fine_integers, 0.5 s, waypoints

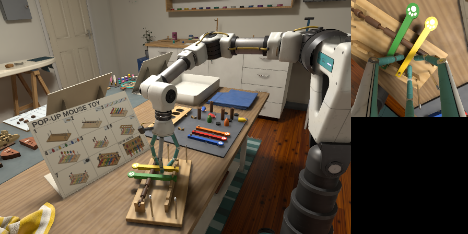R 547 11 54, 4 9 -99, 10 -99 -9, 30, tips 0 -24 200, 17 11 199, -17 10 199. Base. Camera 313 690 612, 23 -87 -44, -97 -23 -4
54705,1123,5403,-30459,-1512,-662,3006,0,-2447,19978,1680,1097,19884,-1674,1048,19861,0,0,0

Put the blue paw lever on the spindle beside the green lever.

54334,275,11171,-30458,-1313,-659,3144,0,-2195,19980,1940,1091,19972,-1931,1118,19948,2,-9,0
